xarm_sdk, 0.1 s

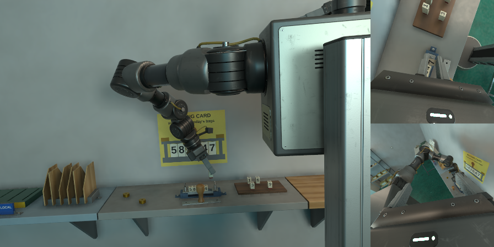R 320 37 589, 7 95 -29, 98 -13 -18, 110. L 512 329 102, 11 -49 -86, -98 -22 0, 19. Base. Camera -656 280 451, 98 12 -13, 11 -99 -7
right.set_servo_cartesian([320.0, 37.1, 588.7, -148.7, -70.0, 52.9])
right.set_gripper_position(850)
left.set_servo_cartesian([511.8, 329.0, 102.1, 179.8, -30.2, -77.2])
left.set_gripper_position(148)
base.move(0.0, 0.0, 0.0)

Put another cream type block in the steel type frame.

right.set_servo_cartesian([320.2, 36.6, 588.6, -148.7, -70.0, 52.9])
left.set_servo_cartesian([510.0, 332.5, 83.5, 179.9, -29.9, -84.4])
left.set_gripper_position(101)
